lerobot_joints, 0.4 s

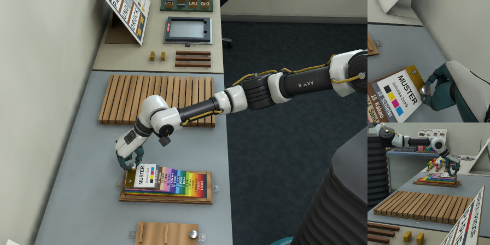R joints 11 49 69 52 -50 -8, 456 -601 884, 0 0 -100, 98 -17 0, 9, tips 14 30 125, 17 63 126, 7 45 70, -10 42 62, -21 41 56. Torso joints 438. Base. Camera 747 57 1853, -41 -54 -74, -79 61 0
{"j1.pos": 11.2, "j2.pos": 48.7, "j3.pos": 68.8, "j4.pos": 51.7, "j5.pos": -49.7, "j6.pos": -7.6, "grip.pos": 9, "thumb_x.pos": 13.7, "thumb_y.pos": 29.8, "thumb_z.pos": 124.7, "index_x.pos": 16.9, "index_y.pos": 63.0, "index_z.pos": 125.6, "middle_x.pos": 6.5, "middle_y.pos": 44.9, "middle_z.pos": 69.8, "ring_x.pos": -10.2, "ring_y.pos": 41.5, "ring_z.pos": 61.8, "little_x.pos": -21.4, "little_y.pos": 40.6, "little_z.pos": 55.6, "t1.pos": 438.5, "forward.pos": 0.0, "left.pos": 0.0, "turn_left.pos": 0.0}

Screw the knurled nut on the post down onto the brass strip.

{"j1.pos": 11.2, "j2.pos": 48.7, "j3.pos": 68.9, "j4.pos": 51.6, "j5.pos": -49.9, "j6.pos": -7.4, "grip.pos": 16, "thumb_x.pos": 15.7, "thumb_y.pos": 25.5, "thumb_z.pos": 124.7, "index_x.pos": 15.3, "index_y.pos": 68.1, "index_z.pos": 125.5, "middle_x.pos": 6.5, "middle_y.pos": 44.8, "middle_z.pos": 69.8, "ring_x.pos": -10.3, "ring_y.pos": 41.5, "ring_z.pos": 61.0, "little_x.pos": -21.1, "little_y.pos": 40.7, "little_z.pos": 55.8, "t1.pos": 438.5, "forward.pos": -0.1, "left.pos": -0.1, "turn_left.pos": 0.0}
